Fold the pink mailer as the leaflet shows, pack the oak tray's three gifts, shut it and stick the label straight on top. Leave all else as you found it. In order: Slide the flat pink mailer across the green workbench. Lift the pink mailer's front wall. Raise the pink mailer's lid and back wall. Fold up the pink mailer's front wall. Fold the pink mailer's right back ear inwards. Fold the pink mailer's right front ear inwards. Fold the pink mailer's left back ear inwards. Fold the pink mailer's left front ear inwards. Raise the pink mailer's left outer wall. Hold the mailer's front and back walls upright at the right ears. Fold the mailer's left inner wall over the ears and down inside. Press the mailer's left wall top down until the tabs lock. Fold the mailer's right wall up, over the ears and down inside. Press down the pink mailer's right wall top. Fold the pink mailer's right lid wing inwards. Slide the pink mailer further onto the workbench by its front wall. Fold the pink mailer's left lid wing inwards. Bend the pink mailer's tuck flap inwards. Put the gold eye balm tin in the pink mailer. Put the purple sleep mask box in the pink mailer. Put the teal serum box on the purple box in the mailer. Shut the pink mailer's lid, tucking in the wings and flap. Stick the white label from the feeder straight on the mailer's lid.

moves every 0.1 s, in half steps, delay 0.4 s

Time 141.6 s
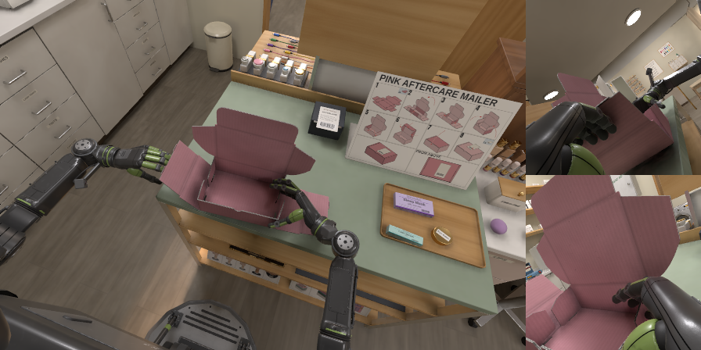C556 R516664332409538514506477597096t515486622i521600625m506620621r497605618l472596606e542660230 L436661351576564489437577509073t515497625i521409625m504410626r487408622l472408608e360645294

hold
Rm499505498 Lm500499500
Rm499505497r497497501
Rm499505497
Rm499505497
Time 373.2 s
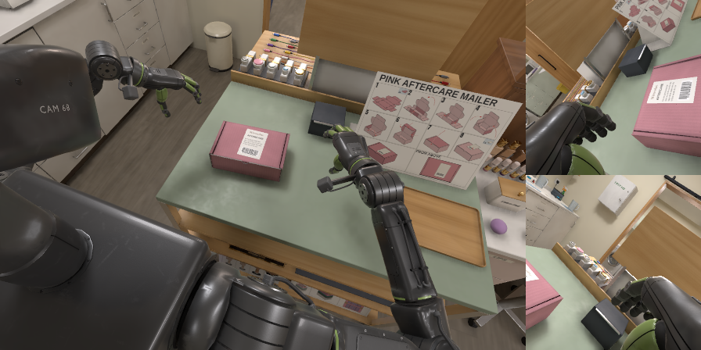C556 R556633355494589545488455588083t515498624i521596625m504595625r488596621l473594607e576619240 L446630392515598510416518449083t515503624i522405625m504404626r487404621l472404607e357624349

L499498497
R498496496
hold
hold
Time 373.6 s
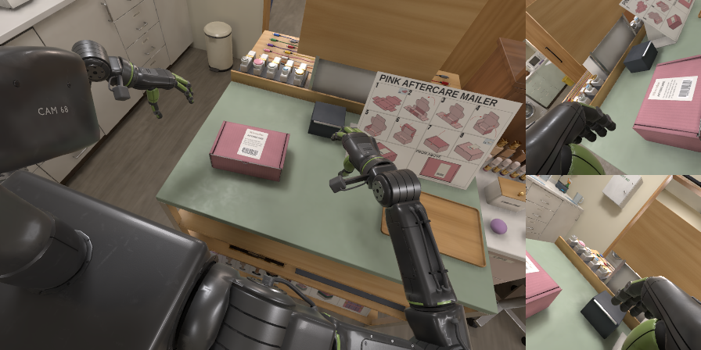C556 R558632354494591542488457590083t515498624i521596625m504596625r488596621l473596606e576617239 L444629390514599509417517446083t515503624i522405625m504404625r487404621l472403606e357624348

hold
hold
R498498499
hold
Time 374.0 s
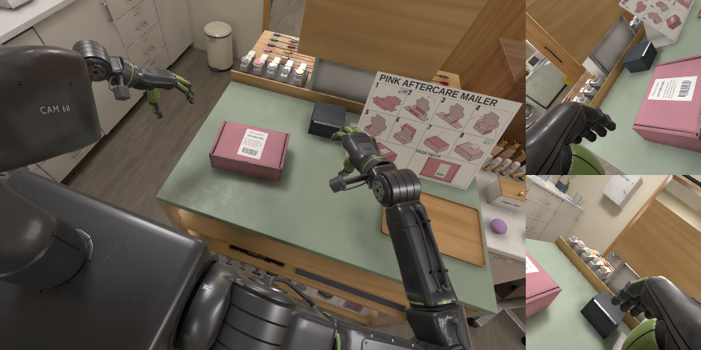C556 R558632353494590542488457590083t515498624i521596625m504596625r488596621l473596606e577617239 L444628390514599509417517446083t515503624i522405625m504404625r487404621l472403606e357624348

hold
hold
hold
hold
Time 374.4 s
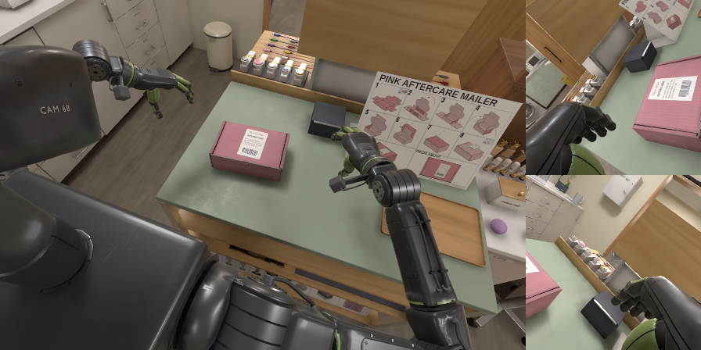C556 R558632354494590542488457590083t515498624i521596625m504596625r488596621l473596606e577617239 L444628390514599509417517446083t515503624i522405625m504404625r487404621l472403606e357624348

hold
hold
hold
hold
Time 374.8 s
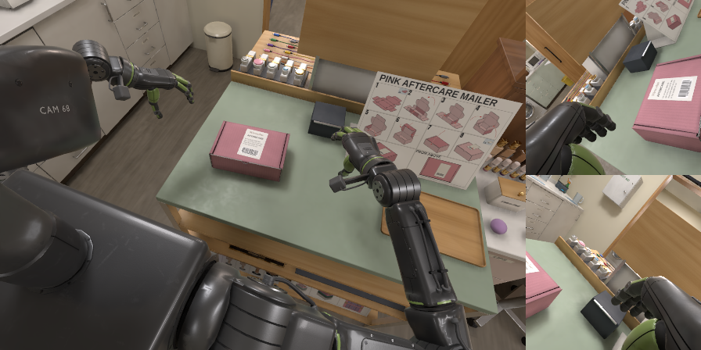C556 R558632353494590542488457590083t515498624i521596625m504596625r488596621l473596606e577617239 L444628390514599509417517446083t515503624i522405625m504404625r487404621l472403606e357624348

done
